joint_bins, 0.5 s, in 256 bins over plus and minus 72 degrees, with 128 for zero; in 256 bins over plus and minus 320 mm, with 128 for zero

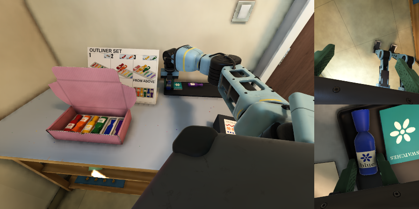R joints 125 64 -101 51 -89 80 42, 554 -657 26, 7 -11 -99, -82 -58 1, 37. L joints 137 75 -79 129 -70 108 -123, 363 340 185, 0 0 -100, 0 -100 0, 110. Torso joints 342. Base. Head -52 40. Camera 188 -66 433, 48 -60 -64, -78 -62 0

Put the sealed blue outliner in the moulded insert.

134 132 129 134 126 133 130 62 128 129 128 128 128 128 128 255 128 128 128 128 128 128
